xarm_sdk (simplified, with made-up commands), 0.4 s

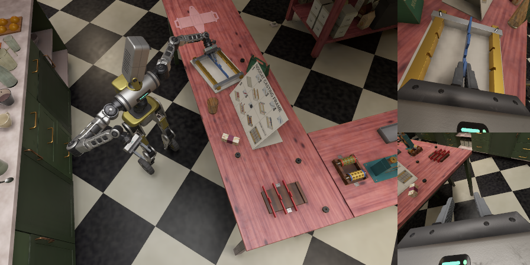R 434 -267 1216, 83 18 -53, 21 -98 0, 46. L 126 706 1018, 75 -22 -62, -28 -96 0, 6. Base. Camera 1108 -478 2547, -36 34 -87, 73 68 -3
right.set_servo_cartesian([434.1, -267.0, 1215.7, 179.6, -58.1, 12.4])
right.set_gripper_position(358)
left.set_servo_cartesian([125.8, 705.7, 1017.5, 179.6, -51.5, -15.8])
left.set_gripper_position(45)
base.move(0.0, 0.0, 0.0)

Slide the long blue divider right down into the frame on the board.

left.set_servo_cartesian([126.4, 705.6, 1009.4, 179.7, -51.6, -15.9])
left.set_gripper_position(2)
